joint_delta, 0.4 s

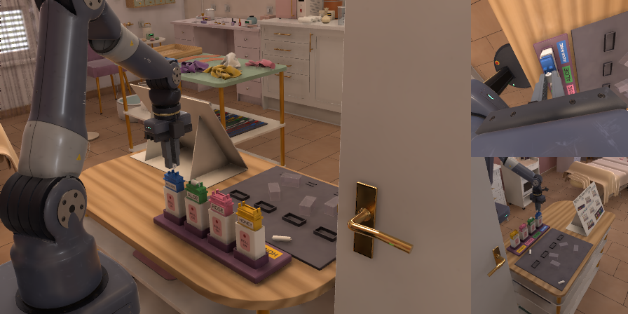R joints -19 29 92 0 58 -66, 460 137 183, 0 0 -100, 100 -9 0, 12. Torso joints 543. Base. Camera -258 -742 647, 68 63 -38, 66 -75 -5

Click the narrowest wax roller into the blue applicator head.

R498504503499492502488 B500500500
